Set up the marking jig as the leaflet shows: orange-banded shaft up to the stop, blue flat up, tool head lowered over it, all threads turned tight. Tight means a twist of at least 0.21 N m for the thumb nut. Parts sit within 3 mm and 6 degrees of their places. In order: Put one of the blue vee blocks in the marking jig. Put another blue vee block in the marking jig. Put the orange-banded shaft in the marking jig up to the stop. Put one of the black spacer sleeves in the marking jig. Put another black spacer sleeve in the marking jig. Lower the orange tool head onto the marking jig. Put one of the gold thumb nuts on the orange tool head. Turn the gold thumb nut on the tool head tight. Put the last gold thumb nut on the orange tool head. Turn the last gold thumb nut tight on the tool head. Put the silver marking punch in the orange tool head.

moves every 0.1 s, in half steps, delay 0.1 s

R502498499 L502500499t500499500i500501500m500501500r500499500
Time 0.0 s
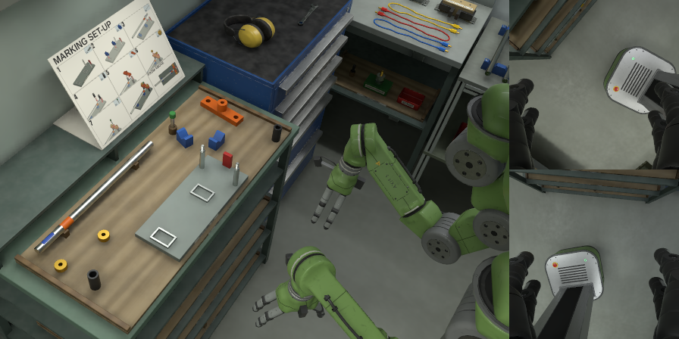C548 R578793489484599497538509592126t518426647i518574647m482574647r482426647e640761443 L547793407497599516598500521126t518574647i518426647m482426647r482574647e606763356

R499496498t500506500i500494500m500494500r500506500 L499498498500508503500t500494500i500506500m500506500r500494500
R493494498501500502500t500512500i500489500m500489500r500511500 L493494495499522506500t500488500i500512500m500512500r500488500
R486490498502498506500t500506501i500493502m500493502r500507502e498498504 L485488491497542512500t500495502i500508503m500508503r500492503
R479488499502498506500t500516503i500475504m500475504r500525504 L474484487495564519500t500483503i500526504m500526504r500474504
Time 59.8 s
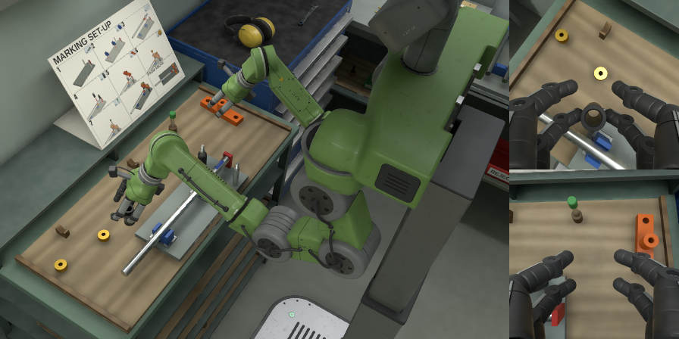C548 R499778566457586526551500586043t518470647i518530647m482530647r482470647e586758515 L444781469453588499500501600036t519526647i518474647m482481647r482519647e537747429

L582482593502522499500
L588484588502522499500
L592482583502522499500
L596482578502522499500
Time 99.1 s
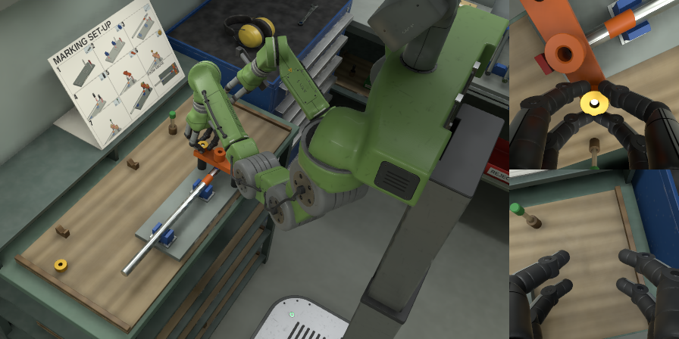C548 R512779584463587532565500576052t519466646i518535647m482534646r482466646e588759518 L488792536500600500410500456007t519511645i518488647m482494645r482507645e525746469

L500498493501608502500
L500498493501608502500
L500498493501606502500
L499498494501608502500i500523488r500484492
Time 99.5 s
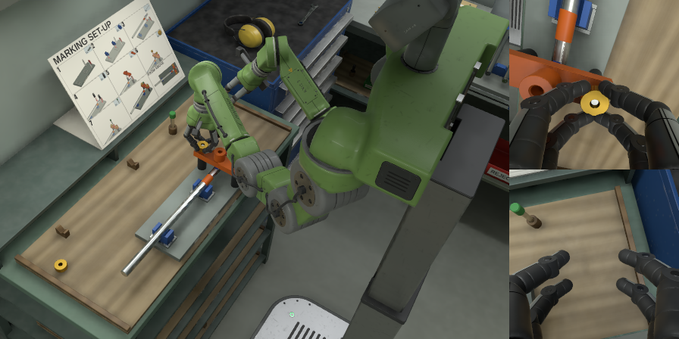C548 R512779584463587532565500576052t519466646i518535647m482534646r482466646e588759518 L489792536500600500406500535007t519512646i518488647m482494645r482507645e525744469

L499496494501608502500
L499498494500608500500
L497498495500608500500
L497496495501606502500t499487494m501515493
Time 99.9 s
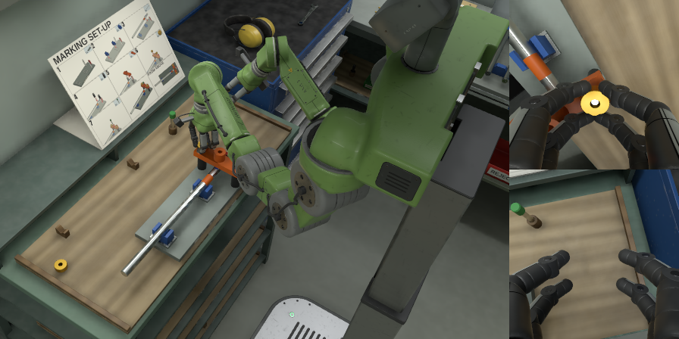C548 R512779583463587532565500576052t519466646i518535647m482534646r482466646e588759518 L489792536501600500462500593007t519512646i518489646m482494645r482507645e526741469

L498496497501606502500
L498498497500608500500
L498496497502608499500
L498496497502606499500
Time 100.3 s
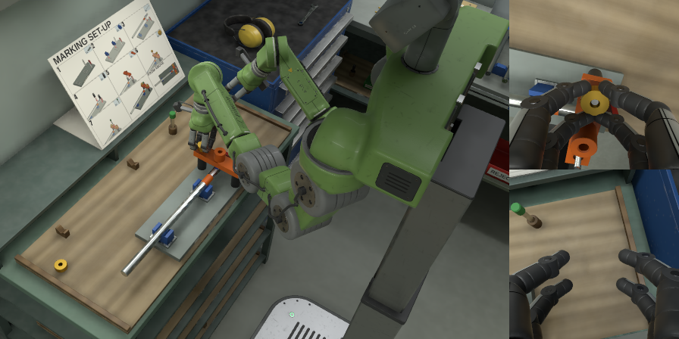C548 R512779583463587532565500576052t519466646i518535647m482534646r482466646e588758518 L489792536500600500532500595007t519512646i518489646m482494645r482507645e526738468

L499498498501606502500
L499498498501608502500
L499496498500608500500i501524488m501514493r501484493
L502498499500608500500
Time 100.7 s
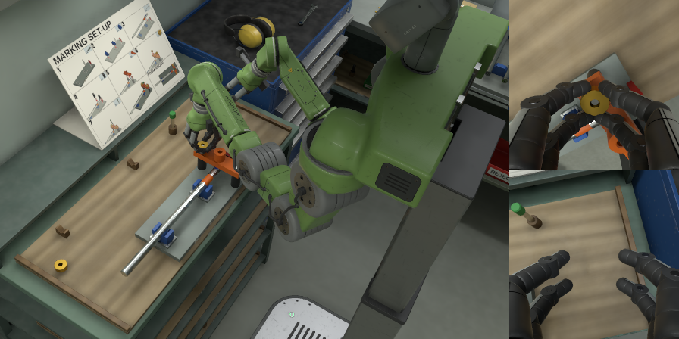C548 R512779583463587532565500576052t519466646i518535647m482534646r482466646e588758518 L488792536500600500595500532007t519512646i518489646m482494645r482507645e526736468

L502498499502578499500
L502496499502536499500
hold
Lt499491496i501518492m501508497r501491496
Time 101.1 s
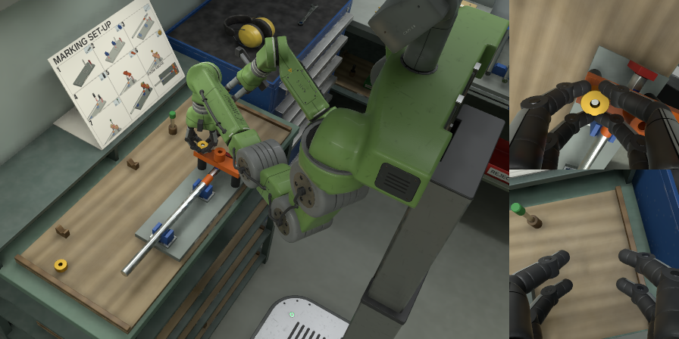C548 R512779583463587532565500576052t519466646i518535647m482534646r482466646e588759518 L488792536500600500599500486007t519512646i518489646m482494645r482507646e526733468

Lt499490496i501519491m501509496r501489495
Lt499495498i500510496m500505498r500495498
L503496498500498500500t500499500i500501500m500501500r500499500
Lt500501500i500499500m500499500r500501500
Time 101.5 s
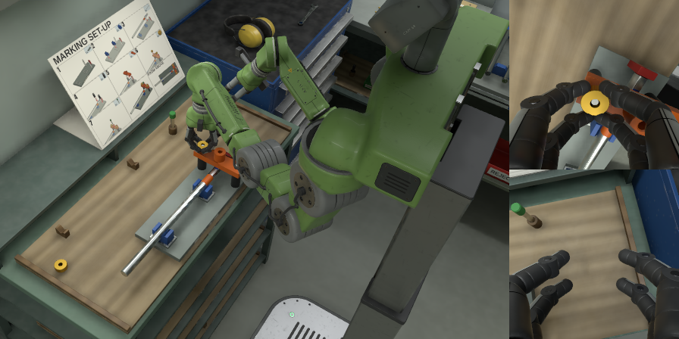C548 R512779583463587532565500576052t519466646i518535647m482534646r482466646e588759518 L488792536500600500599500486008t519512646i518488647m482494646r482507646e526733468

L502494499500496500500t500501499i500499499m500499499r500502499
L502492499500466500500t500502499i500499499m500498499r500502499
L502490499500420500500t500503499i500498499m500497499r500504500
L502492499500392500500t499505500i500495500m500491500r500510501
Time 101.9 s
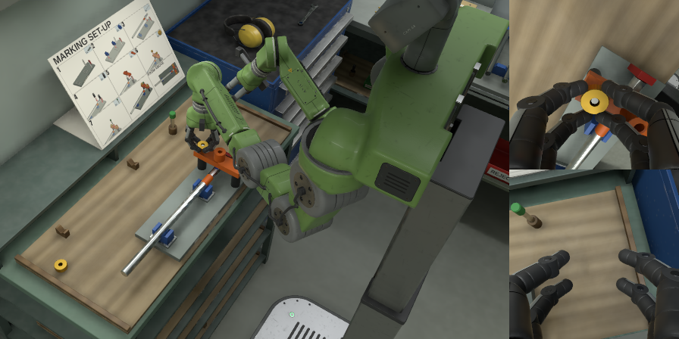C548 R512779583463587532565500576052t519466646i518535647m482534646r482466646e588759518 L488791536501600500600499505014t519515646i518485647m482490646r482509646e526733468

L502494499500384500500t499506501i500495500m500489501r500511501
L502496499500384500500t499503501i500497500m500491501r500510500
L501498497500384500500t500499501m500497501r500504500
L501500497500384500500r500499500
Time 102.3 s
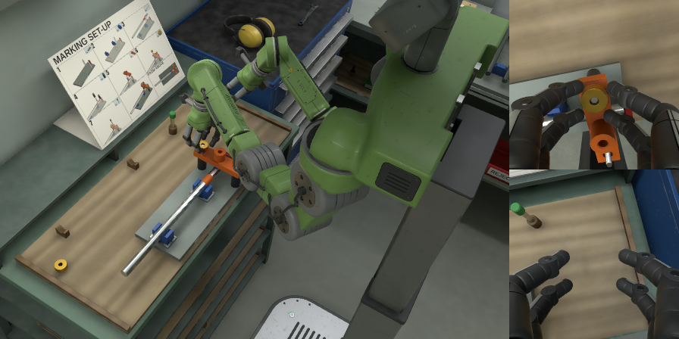C548 R512779584463587532565500576052t519466646i518535647m482534646r482466646e588759518 L488790536500600501560499580024t518521647i518481647m482481646r482520646e526736468

L500500496500384500500t500498500i500501500m500501500
L502498496500386500500
L502498496499384498500
L501498497499384498500
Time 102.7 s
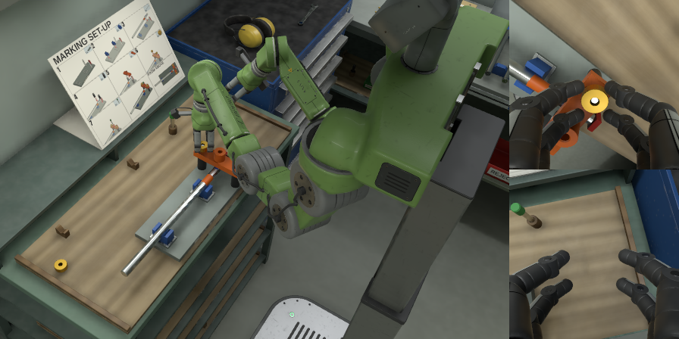C548 R512779583463587532565500576052t519466646i518535647m482534646r482466646e588759518 L489790536500600501477499597021t518518647i518482647m482481647r482519646e526740469

L501500497500384500500
L501500497500384500500
L501498497500384500500
L501498497500386500500
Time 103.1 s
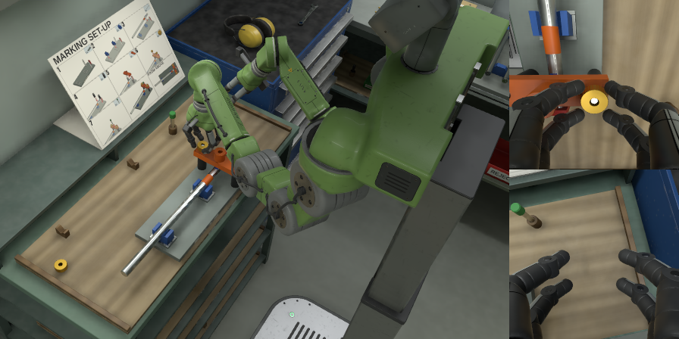C548 R512779583463587532565500576052t519466646i518535647m482534646r482466646e588759518 L488790536500600501410500543020t518518647i518482647m482482647r482518646e525743469

L501498497500384500500
L501498497499384498500
L501498497499384498500
L501498497500386500500
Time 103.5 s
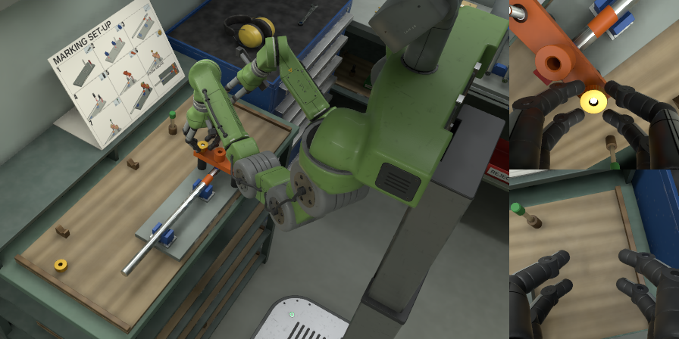C548 R512779583463587532565500576052t519466646i518535647m482534646r482466646e588759518 L488790536500600500409500458020t518518647i518482646m482482647r482518646e525745470

L501500497500386500500
L502498496502384499500
L501498495500384500500
L501498497500384500500
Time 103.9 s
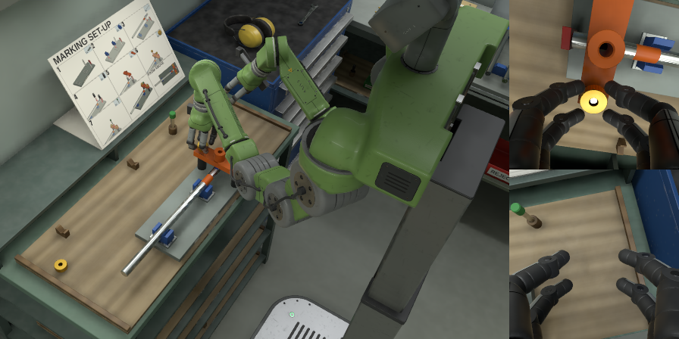C548 R512779583463587532565500576052t519466646i518535647m482534646r482466646e588759518 L489790536500600501475501403020t518518647i518482646m482482647r482518646e525747470

L501498497500386500500
L501498497500386500500
L501498497502384499500
L501500497502384499500
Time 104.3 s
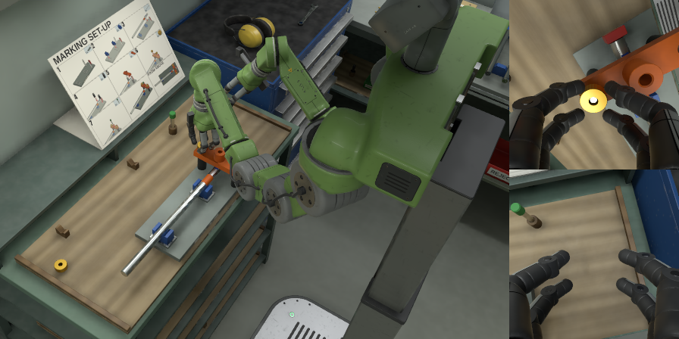C548 R512779583463587532565500576052t519466646i518535647m482534646r482466646e588759518 L489790536500600500558500419020t518518647i518482646m482482647r482518646e525749471

L501502497500386500500
L500502496500414500500
L501500497500462500500
hold
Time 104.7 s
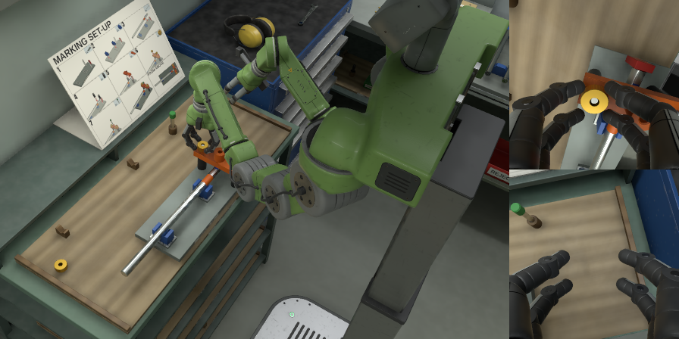C548 R512779583463587532565500576052t519466646i518535647m482534646r482466646e588759518 L488791536500600500597500476020t518518647i518482646m482482647r482518646e524750471

hold
Lt500499500
L502500496500502500500t500495500i500505500m500505500r500496500
L502502496500504500500
L502504496500504500500t500495500i500505500m500505500r500496500
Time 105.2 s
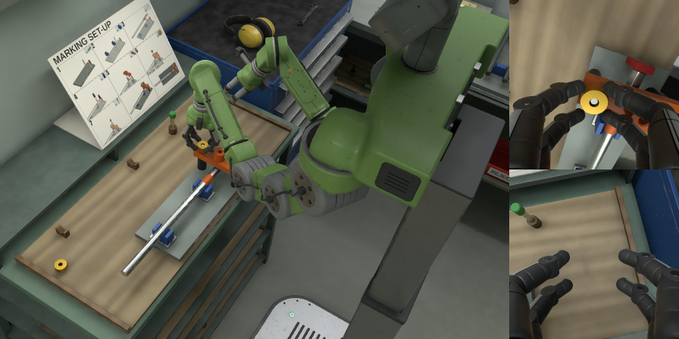C548 R512779583463587532565500576052t519466646i518535647m482534646r482466646e588759518 L489791536500600500597500476016t518516647i518484647m482483647r482516646e524750471

L501502497501512502500t500495500i500505500m500505500r500495500
L501500497503548501500t500500499i500499500m500505500
L501498497502586499500t500501500i500499500m500505500r500495500
L501498497500604500500t500496498i500505498m500504498r500496498
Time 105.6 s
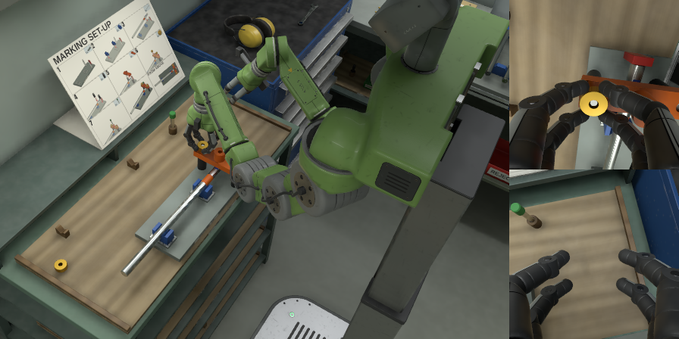C548 R512779583463587532565500576052t519466646i518535647m482534646r482466646e588759518 L489792536500600501588500452011t519513647i518486647m482488647r482513647e525750470

L501500497500608500500t500489496i500515494m500510495r500489495
L503500498500608500500t500484494i500523490m500516492r500483492
L503498498500608500500t499484493i500525488m500518491r500482491
L503498498501608502500r500485493
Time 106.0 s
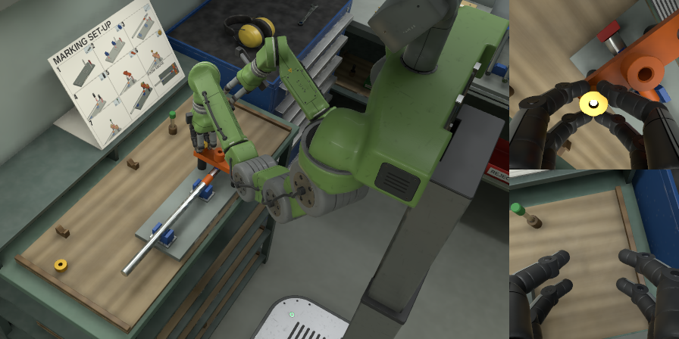C548 R512779583463587532565500576052t519466646i518535647m482534646r482466646e588759518 L488792536500600500525500403005t519509646i518488646m482492645r482508645e525749470

L502496496501606502500t499487494i500522489
L502496496500606500500i500521490
L502496496500608500500
L504496495501608502500
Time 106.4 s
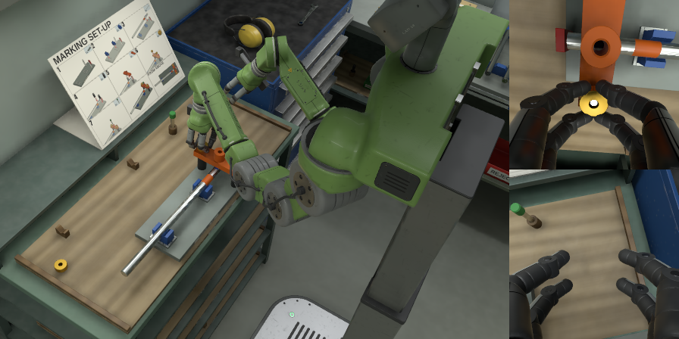C548 R512779584463587532565500576052t519466646i518535647m482534646r482466646e588759518 L488792536500600500447501415004t520509646i518489646m482492645r482508645e525748470

L504496495501606502500
L504496495500606500500
L503496494500608500500
L501496495501608502500
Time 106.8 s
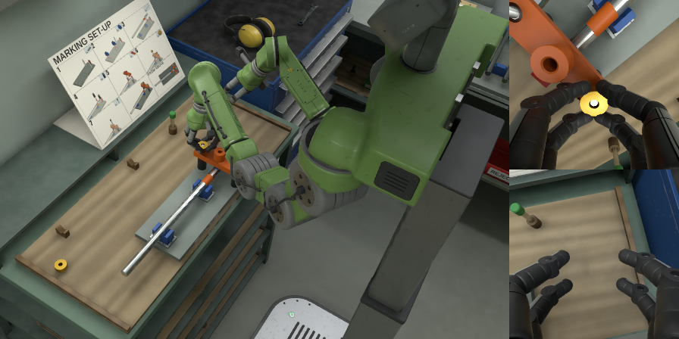C548 R512779584463587532565500576052t519466646i518535647m482534646r482466646e588759518 L488792536500600500404500471003t520509646i518489646m482492645r482508645e525746470

L501498495501608502500
L501496495500608500500
L501496495500606500500
L501498495501606502500i501521489r501485492
